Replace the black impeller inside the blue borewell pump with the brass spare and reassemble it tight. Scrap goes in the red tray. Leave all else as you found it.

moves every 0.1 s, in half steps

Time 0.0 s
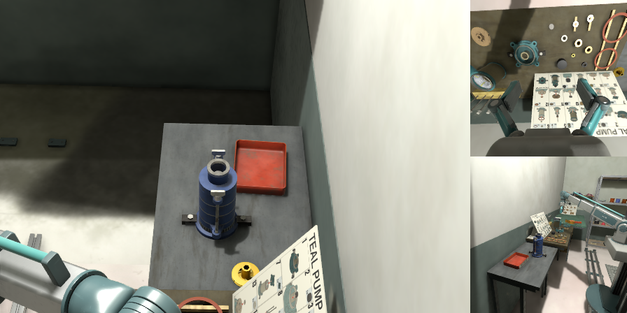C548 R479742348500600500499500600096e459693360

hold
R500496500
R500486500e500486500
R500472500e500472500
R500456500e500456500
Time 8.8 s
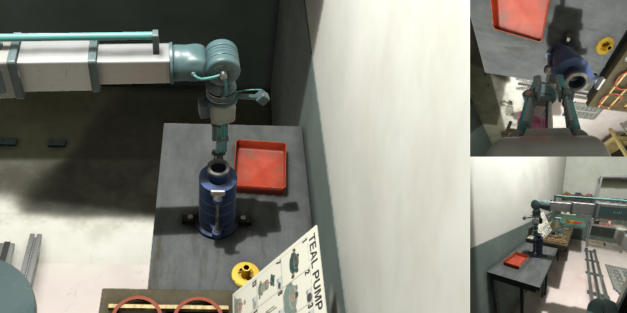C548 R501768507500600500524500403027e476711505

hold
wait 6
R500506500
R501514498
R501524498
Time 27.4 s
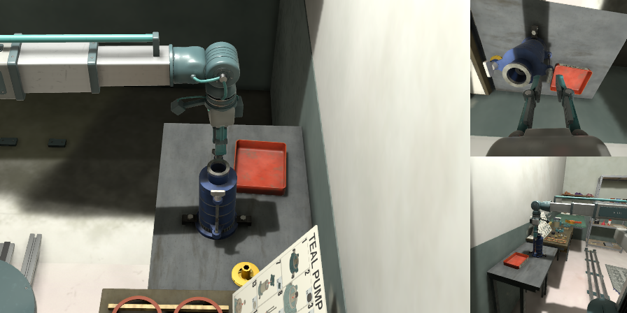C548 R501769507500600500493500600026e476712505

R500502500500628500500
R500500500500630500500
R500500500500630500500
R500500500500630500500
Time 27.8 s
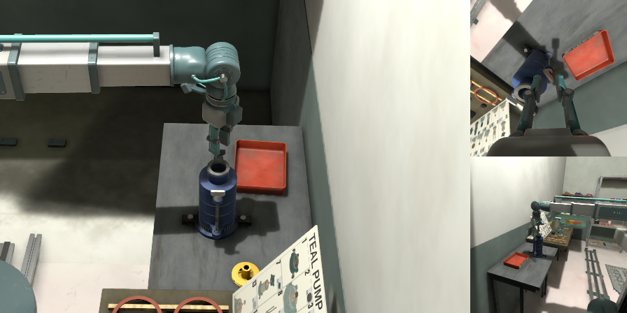C548 R501770507500600499566500575026e476712505

R500502500500628500500
R500502500500628500500
R500500500500628500500
R500500500500630500500
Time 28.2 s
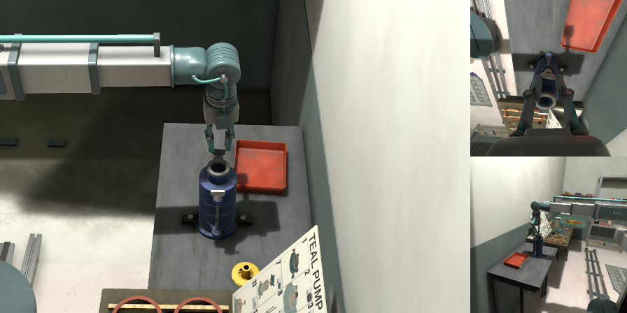C548 R501770507500600500599500516026e476712505

R500500500500630500500
R500500500500630500500
R500502500500628500500
R500502500500628500500
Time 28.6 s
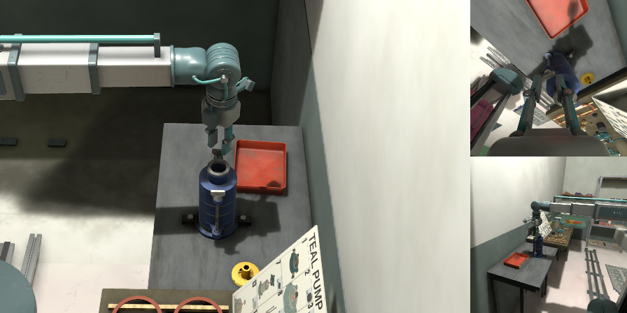C548 R501770507499600500575501433026e476713505

R500504500500614500500
R500510500500588500500
R500516500500560500500
R500520500500540500500
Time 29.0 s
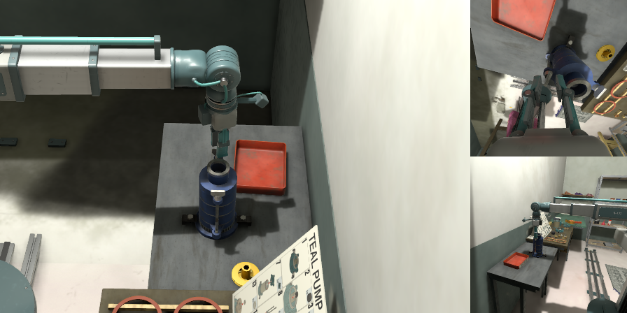C548 R501772507499600500532501405026e476714505

R500518500500524500500
hold
hold
hold
R500500500498500499474
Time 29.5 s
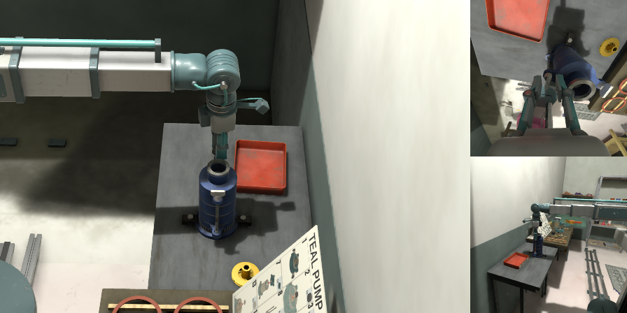C548 R501774507499600500524501403026e476716505

hold
hold
hold
hold
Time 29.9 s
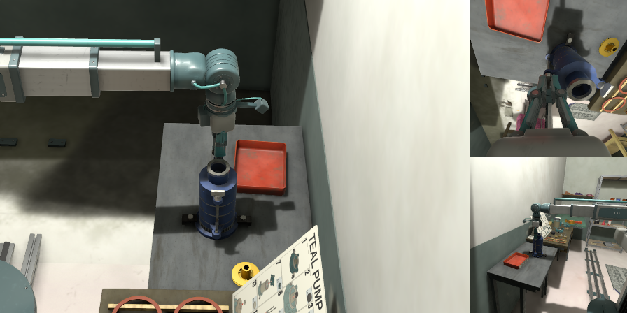C548 R501774507500600500524500403008e476716505

hold
hold
hold
R502500497500484500500
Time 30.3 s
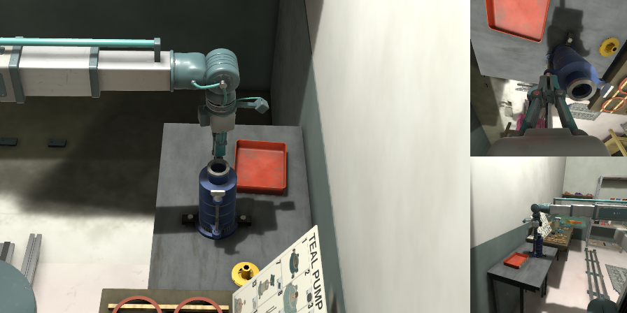C548 R501774507500600500524500403005e476716505

R502500497500456500500
R502500497500422500500
R502500497500392500500
R502500497500374500500
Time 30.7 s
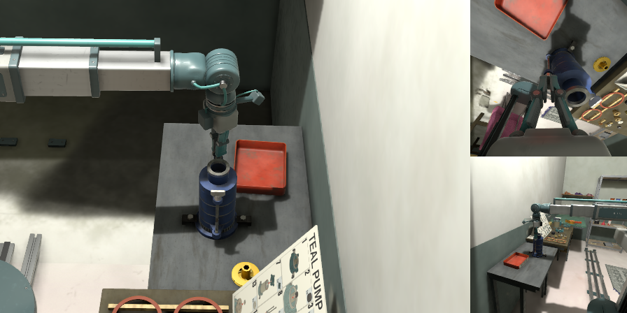C548 R501774507500600500560500420005e476716505

R502500497500366500500
R502500497500364500500
R502500497500364500500
R502500497500364500500
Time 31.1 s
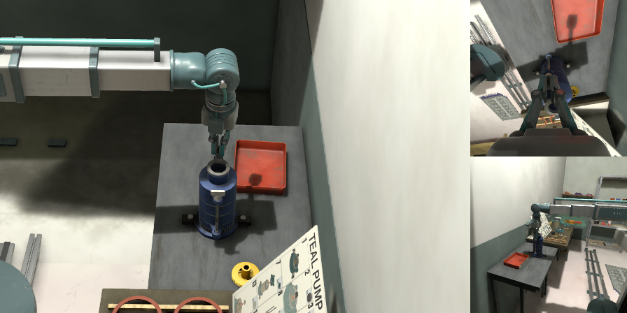C548 R500774508500600500599500488005e476716505

R502500497500364500500
R503500495500362500500
R503500495500362500500
R503500495500362500500
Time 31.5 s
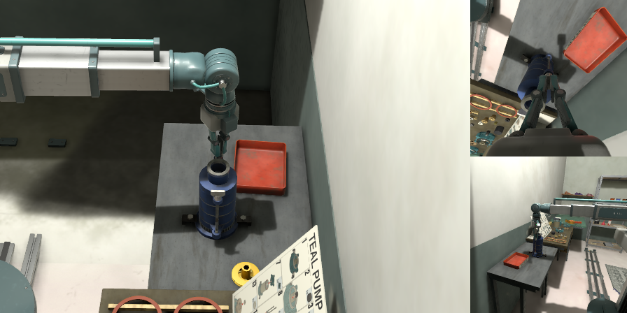C548 R500774507500600500576500566005e476716505

R503500495500364500500
R505498496500364500500
R504498498500364500500
R504498498500364500500
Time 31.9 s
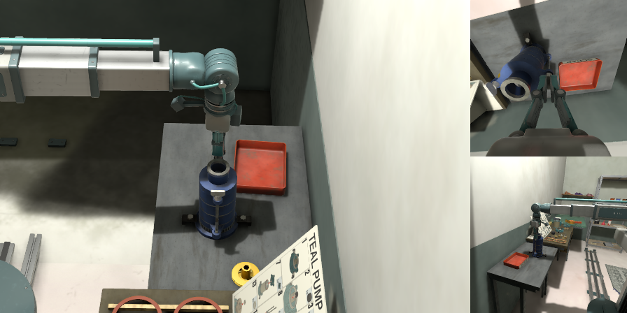C548 R500774507500600500503500600005e475716505

R504496498500364500500
R504496498500362500500
R504494498500362500500
R504494498500362500500
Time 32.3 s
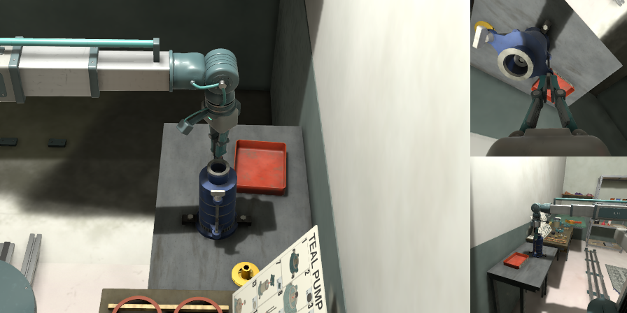C548 R500774507500600500428500570005e475716505

R504494498500364500500
R504492498500372500500
R504492498500388500500
R503492499501418498500
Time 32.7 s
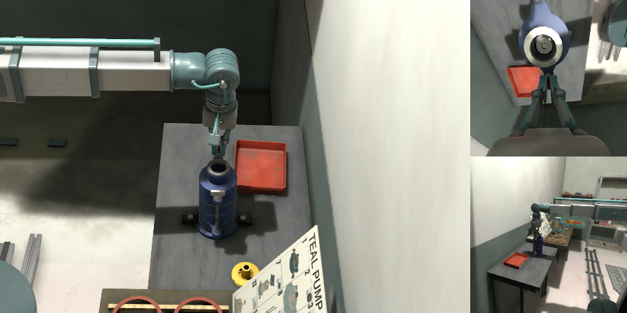C548 R501773507500600500400500500005e476715505

R501496498501454498500
hold
hold
R500500500498498499500
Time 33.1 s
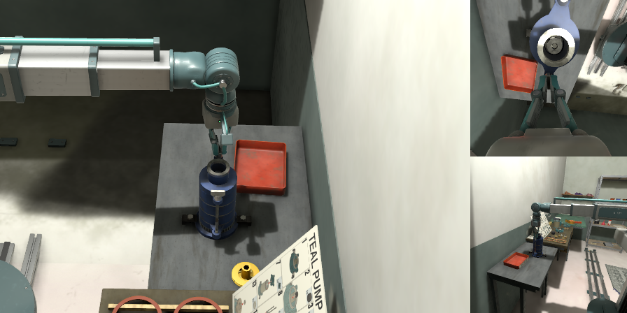C548 R501772507500600501402500480005e476715504

hold
hold
R500490500
R500476500
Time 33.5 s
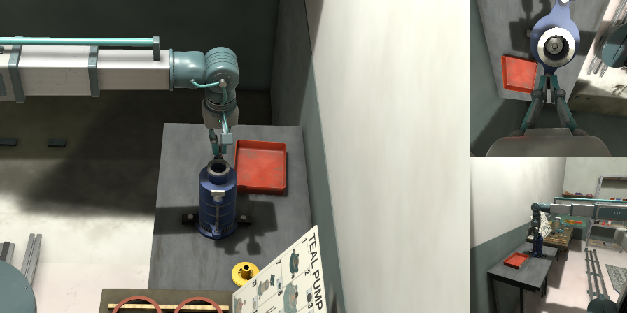C548 R501772507500600500402500479005e476714505

R500454500
R500434500
R502408501
R500392500
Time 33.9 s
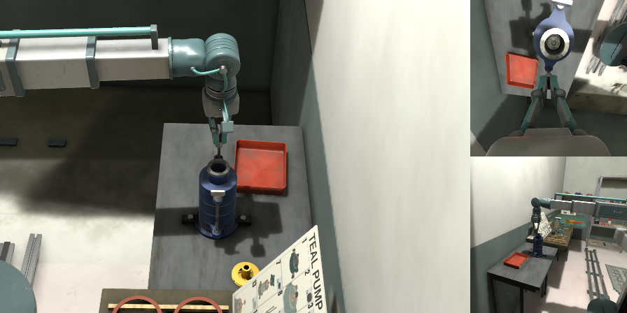C548 R501762507500600500402500479005e476705505

R500390500
R500402500
R500426500
R500450500
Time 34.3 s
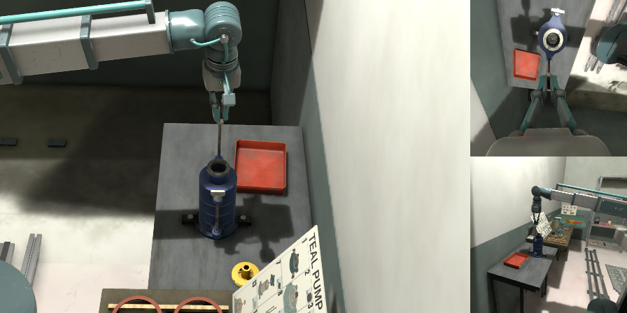C548 R501745507500600500402500479005e476690505

R500474500
hold
hold
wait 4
R500502500
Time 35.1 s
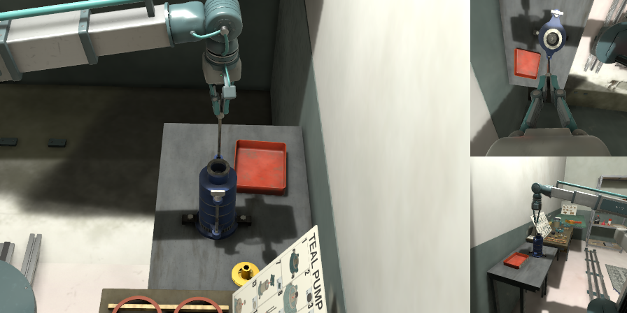C548 R501741507500600500402500479005e476687505

hold
hold
hold
R499498509
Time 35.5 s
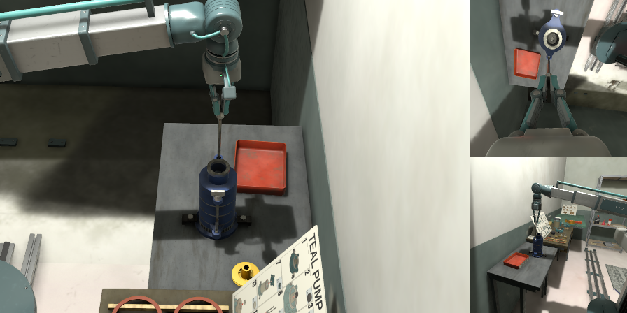C548 R501741507500600500402500479005e476688505

R495498523496502500500
R486500544490504501500
R480506561483504501500
R470526573474506500500
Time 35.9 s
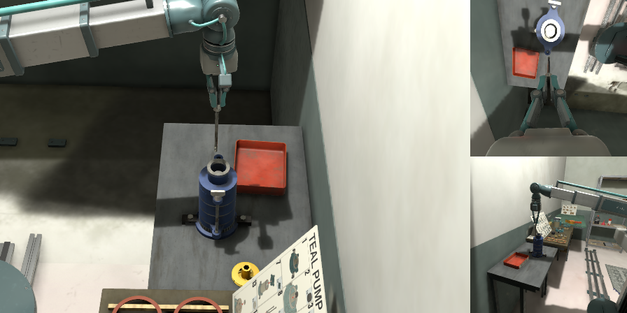C548 R498741515500600493402499481005e474688513

R461550580468508498500
R453576574463510498500
R451594566462510497500
R451602559462510497500
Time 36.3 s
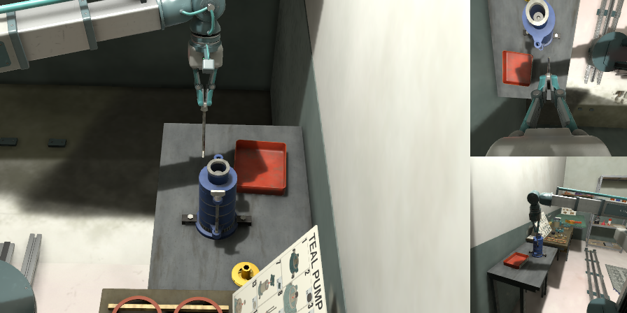C548 R490755528500596471401496487005e468700534

R450606556460510496500
R450604556460510496500
R450604556461510494500
R453602555461508494500
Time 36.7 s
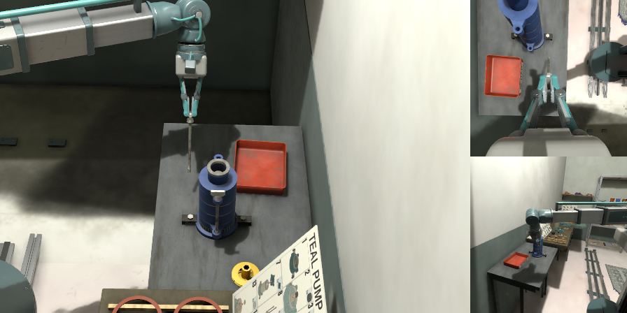C548 R482774538500585448400497494005e460720554

R454600554463508495500
R457590549467508496500
R465576540474506496500
R476560527482504495500
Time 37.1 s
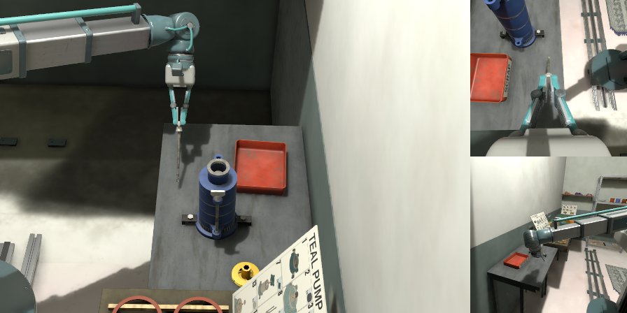C548 R475790546500573432400499499005e454741571

R485550519489502498500
R493550522
R497554531
R499562539
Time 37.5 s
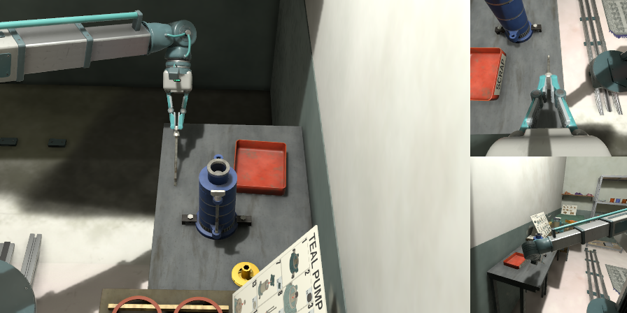C548 R473798550501569428400500499005e453751577

R500574540504500500500
R502576534
R500572526
R500562519
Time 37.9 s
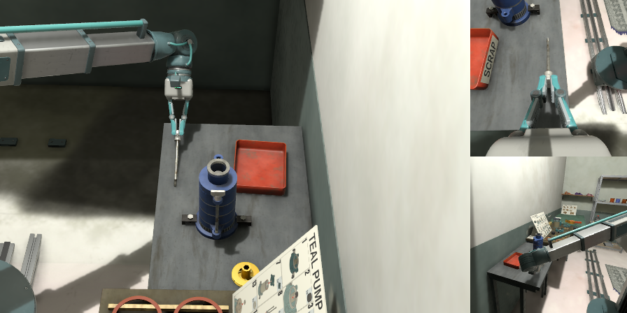C548 R473810556501569428400501500006e454762583

R500554512
R500544507
R501536506
R501524503
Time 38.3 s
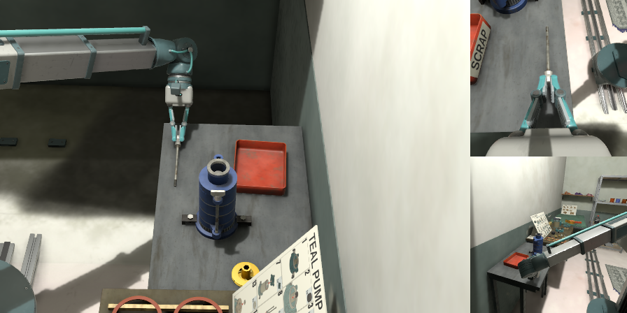C548 R473817558501569428400500500005e454769585

hold
hold
hold
R500504500506500502518
hold
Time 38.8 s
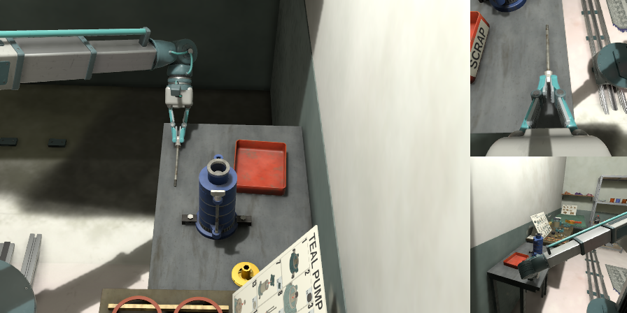C548 R473818558501569428400500500005e454770586

hold
R501500498
hold
hold
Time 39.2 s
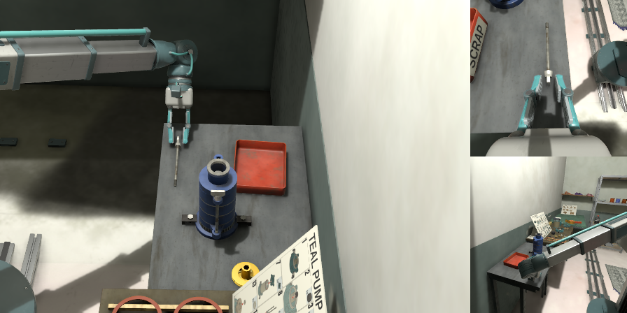C548 R473818558500571429400500500024e454770585

R500498500
R500488500
R500474500
R502458497500504496500
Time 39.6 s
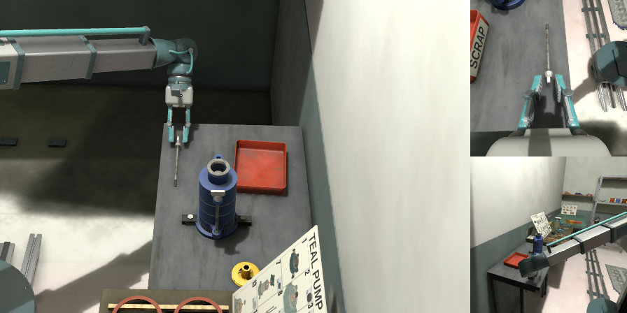C548 R473817558500571429400500500024e454768585

R504448490502512489500
R508444477507528474500
R513442461511546457503
R517440447515562443503
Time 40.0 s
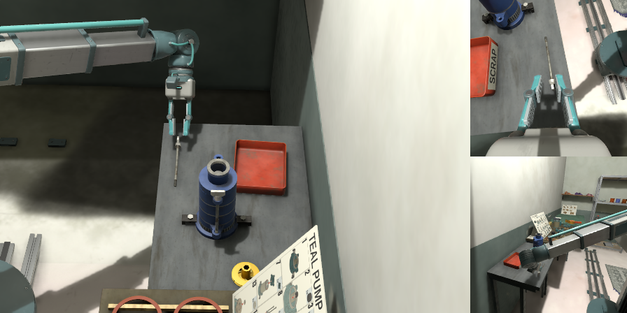C548 R474807554500573432402513514024e455758580

R522434440516574434503
R522432436517582433500
R523430434519586434500
R524432432518588435500
